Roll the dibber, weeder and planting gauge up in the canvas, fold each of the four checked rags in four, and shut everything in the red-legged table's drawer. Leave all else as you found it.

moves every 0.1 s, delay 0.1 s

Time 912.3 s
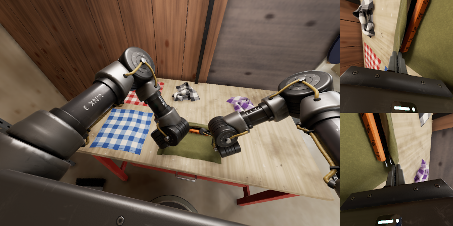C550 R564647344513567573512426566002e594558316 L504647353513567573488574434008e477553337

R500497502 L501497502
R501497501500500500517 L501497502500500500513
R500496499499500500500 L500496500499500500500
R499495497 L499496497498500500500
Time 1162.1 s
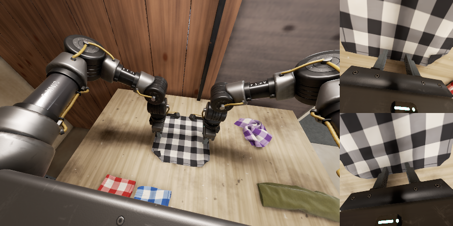C550 R549652333500600500515500599045e595546316 L491652342500600500486500401045e440548344

hold
R500501500 L500501500
R500502499 L500502499
R500503499 L500503499
R500504499 L500504499
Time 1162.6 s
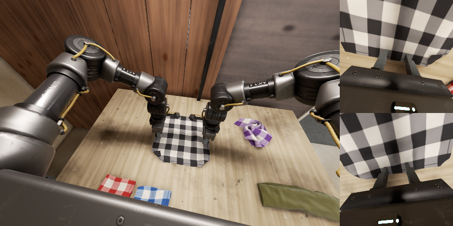C550 R549652333500600500515500599045e595547316 L491652342500600500485500401045e441549344

R500505500 L500505499
R499505500 L500505499
R499504500 L500504499
R499503499 L500503499
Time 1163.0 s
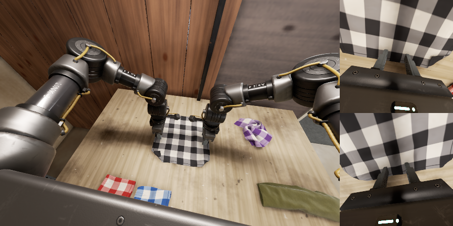C550 R548654333500600500515500599045e595548316 L491654341500600500485500401045e441550344

R500504499 L501504499
R500506499 L501506500
hold
R500503500500499500497 L500503500500500500497
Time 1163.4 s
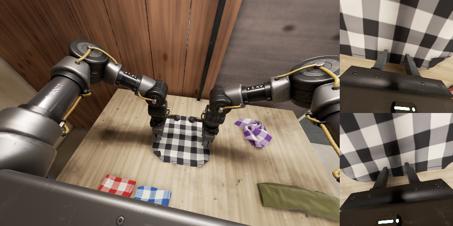C550 R548656333500600500515500599045e594550317 L491656341500600500485500401045e441551344

R500503500500499500494 L500503500500500500494
hold
hold
hold
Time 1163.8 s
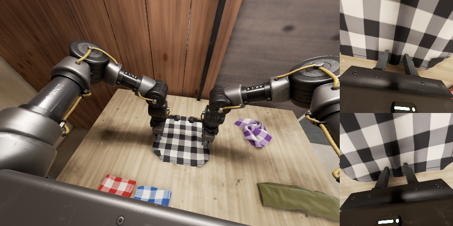C550 R548656333500600500514500599039e594549317 L491656341500600500485500401040e441551344

R501503501500500500496 L500503500500500500495
hold
R501503501500501500495 L500503500500500500495
hold
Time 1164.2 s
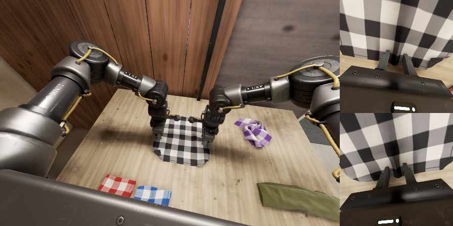C550 R549656333500600500514500599031e594549317 L491656341499600500485500401030e442551344

hold
R500503500500500500495 L500503501500500500496
hold
hold
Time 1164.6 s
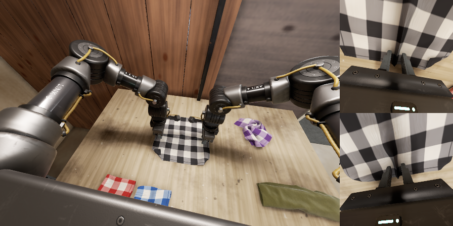C550 R548656333500600500514500599026e594550317 L491656341499600500485500401026e442551344

hold
R500503500500500500495 L499503501500500499495
hold
hold
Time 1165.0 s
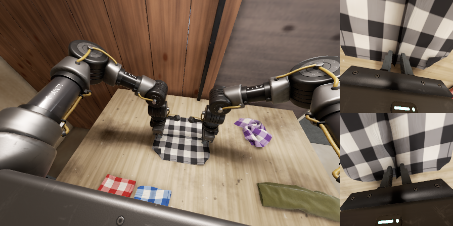C550 R548656333500600500514500599021e594550317 L491656341500600500485500401022e441552344

hold
R501503501500500501496 L500503500500500500495
hold
R501503501500500500500
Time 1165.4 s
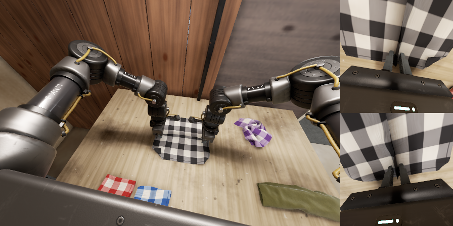C550 R548656333500600500514500599017e595550317 L491656341500600500485500401017e441552344

hold
R500503501500500500495 L500503501500500500495
hold
hold
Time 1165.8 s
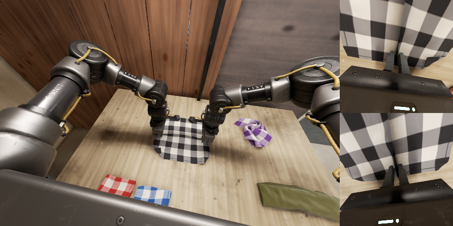C550 R548656333500600500514500599013e595550317 L491656341500600500486500401012e441552344

hold
R500503500500500500493 L500503500500500500494
R500503500500500500493 L500503500500500500494
hold
hold
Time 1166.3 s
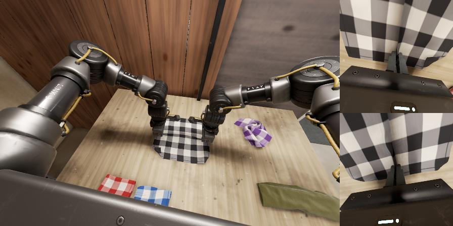C550 R548656333500600500514500599003e595550317 L491656341500600501485501401005e441551344

hold
L499503500499500500490
hold
hold
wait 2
